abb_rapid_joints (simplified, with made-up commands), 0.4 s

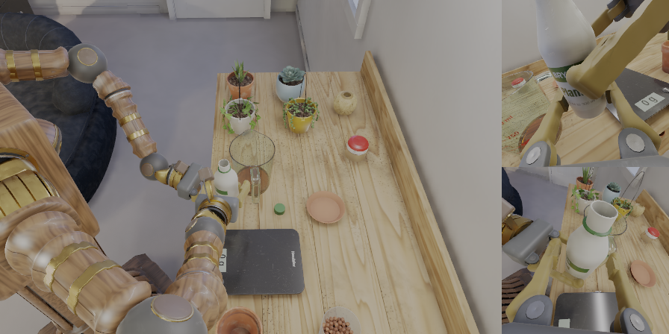R joints 172 75 -32 135 -63 16 -42, 394 -292 1019, 72 52 -46, 59 -80 1, 76. L joints 81 -15 49 81 -45 46 -37, 400 -291 971, 37 -92 -8, -93 -37 0, 50. Torso joints 481. Camera 74 -686 1710, 45 44 -78, 70 -72 0
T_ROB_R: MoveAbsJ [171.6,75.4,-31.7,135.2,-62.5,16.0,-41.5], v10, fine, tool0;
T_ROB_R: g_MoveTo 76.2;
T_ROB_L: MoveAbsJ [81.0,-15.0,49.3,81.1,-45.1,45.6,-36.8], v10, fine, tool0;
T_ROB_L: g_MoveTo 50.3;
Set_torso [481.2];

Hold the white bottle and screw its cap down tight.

T_ROB_R: MoveAbsJ [170.2,54.6,-40.8,136.8,-86.1,28.4,-6.6], v300, fine, tool0;
T_ROB_R: g_MoveTo 72.2;
T_ROB_L: g_MoveTo 45.3;
